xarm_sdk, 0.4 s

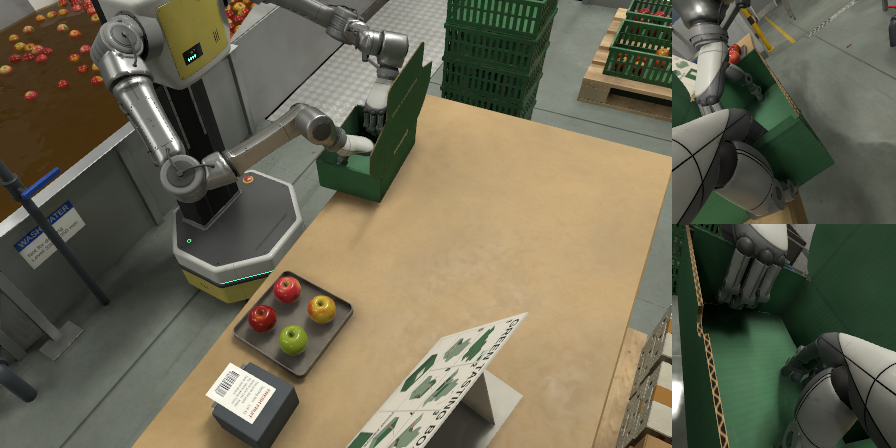R 666 -44 817, 1 0 -100, 66 75 1, 87, tips 10 0 133, 25 103 136, 7 105 135, -11 104 131. L 618 130 827, 0 3 -100, -9 100 3, 4, tips 18 -44 132, 24 -64 133, 7 -64 135, -11 -66 130. Base. Camera 1242 -938 1812, -40 52 -75, 85 52 -10
right.set_servo_cartesian([665.9, -44.4, 817.4, 179.3, 0.5, 138.6])
right.set_gripper_position(715)
right.move_thumb(10.4, 0.4, 133.4)
right.move_index(24.5, 103.2, 135.5)
right.move_middle(6.6, 104.6, 134.7)
right.move_ring(-11.4, 104.3, 131.3)
left.set_servo_cartesian([618.5, 130.3, 827.3, 178.3, 0.1, -174.7])
left.set_gripper_position(31)
left.move_thumb(17.7, -44.3, 131.8)
left.move_index(24.0, -64.4, 133.1)
left.move_middle(6.9, -64.3, 134.8)
left.move_ring(-10.8, -65.9, 129.9)
base.move(0.0, 0.0, 0.0)

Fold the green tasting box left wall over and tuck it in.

right.set_servo_cartesian([664.3, -45.7, 805.4, 179.0, 0.0, 138.3])
right.set_gripper_position(713)
right.move_thumb(10.0, 0.6, 133.8)
right.move_index(24.5, 102.5, 135.5)
right.move_middle(6.4, 103.6, 135.5)
right.move_ring(-11.4, 104.5, 131.3)
left.set_servo_cartesian([621.3, 128.6, 840.0, 181.2, 0.0, -174.7])
left.set_gripper_position(38)
left.move_thumb(17.7, -43.2, 131.9)
left.move_index(24.0, -65.4, 133.2)
left.move_middle(6.3, -64.9, 134.9)
left.move_ring(-10.8, -66.9, 129.9)
base.move(0.0, -0.2, 0.0)
